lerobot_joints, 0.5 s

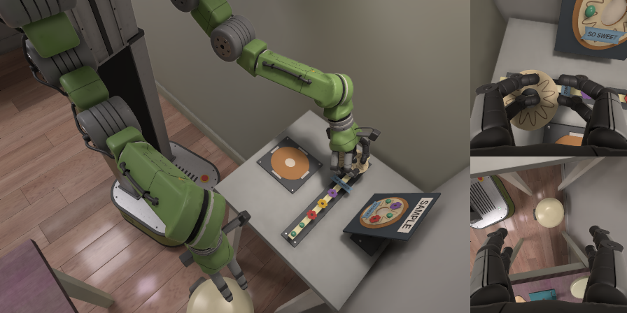R joints 17 -11 65 59 131 140 132, 509 -309 135, 10 5 -99, 93 -37 7, 126, tips 18 -74 147, 18 74 147, -18 74 147, -18 -74 147. L joints -6 3 44 51 21 -72 109, 691 126 76, 58 -8 -81, -12 -99 1, 26, tips 18 21 130, 18 -21 131, -18 -20 130, -18 22 131. Torso joints 746. Base. Camera 596 -430 775, -25 48 -84, 85 53 5
{"right_j1.pos": 17.1, "right_j2.pos": -10.9, "right_j3.pos": 65.1, "right_j4.pos": 59.2, "right_j5.pos": 130.8, "right_j6.pos": 139.6, "right_j7.pos": 132.4, "right_grip.pos": 100, "right_thumb_x.pos": 18.4, "right_thumb_y.pos": -73.8, "right_thumb_z.pos": 146.7, "right_index_x.pos": 18.4, "right_index_y.pos": 73.6, "right_index_z.pos": 146.7, "right_middle_x.pos": -18.4, "right_middle_y.pos": 73.6, "right_middle_z.pos": 146.7, "right_ring_x.pos": -18.4, "right_ring_y.pos": -73.6, "right_ring_z.pos": 146.7, "left_j1.pos": -6.4, "left_j2.pos": 3.1, "left_j3.pos": 43.9, "left_j4.pos": 50.7, "left_j5.pos": 20.8, "left_j6.pos": -72.3, "left_j7.pos": 109.5, "left_grip.pos": 21, "left_thumb_x.pos": 18.4, "left_thumb_y.pos": 21.2, "left_thumb_z.pos": 130.4, "left_index_x.pos": 18.4, "left_index_y.pos": -20.8, "left_index_z.pos": 130.8, "left_middle_x.pos": -18.4, "left_middle_y.pos": -20.3, "left_middle_z.pos": 130.5, "left_ring_x.pos": -18.4, "left_ring_y.pos": 21.7, "left_ring_z.pos": 130.6, "t1.pos": 746.0, "forward.pos": 0.0, "left.pos": 0.0, "turn_left.pos": 0.0}

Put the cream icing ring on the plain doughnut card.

{"right_j1.pos": 17.1, "right_j2.pos": -10.8, "right_j3.pos": 65.0, "right_j4.pos": 59.1, "right_j5.pos": 130.9, "right_j6.pos": 139.5, "right_j7.pos": 132.5, "right_grip.pos": 100, "right_thumb_x.pos": 18.4, "right_thumb_y.pos": -73.8, "right_thumb_z.pos": 146.7, "right_index_x.pos": 18.4, "right_index_y.pos": 73.6, "right_index_z.pos": 146.7, "right_middle_x.pos": -18.4, "right_middle_y.pos": 73.6, "right_middle_z.pos": 146.7, "right_ring_x.pos": -18.4, "right_ring_y.pos": -73.6, "right_ring_z.pos": 146.7, "left_j1.pos": -15.5, "left_j2.pos": -18.7, "left_j3.pos": 53.1, "left_j4.pos": 66.3, "left_j5.pos": 16.0, "left_j6.pos": -76.5, "left_j7.pos": 121.1, "left_grip.pos": 21, "left_thumb_x.pos": 18.4, "left_thumb_y.pos": 21.1, "left_thumb_z.pos": 130.2, "left_index_x.pos": 18.4, "left_index_y.pos": -20.9, "left_index_z.pos": 130.7, "left_middle_x.pos": -18.4, "left_middle_y.pos": -4.4, "left_middle_z.pos": 122.8, "left_ring_x.pos": -18.4, "left_ring_y.pos": 5.2, "left_ring_z.pos": 122.6, "t1.pos": 745.9, "forward.pos": -0.1, "left.pos": -0.1, "turn_left.pos": 0.0}
